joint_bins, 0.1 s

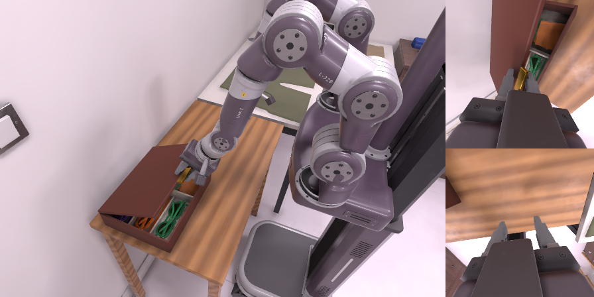R joints -9 15 37 111 0 15 9, 355 -141 154, 1 0 -100, 0 -100 0, 59. L joints 4 1 51 114 0 -17 -90, 427 216 193, 52 4 -85, -85 -7 -52, 27. Torso joints 744. Base. Camera 160 667 813, 23 -67 -70, -93 -37 5

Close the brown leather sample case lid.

128 128 128 128 128 128 128 160 128 131 133 128 126 120 129 74 128 128 128 128
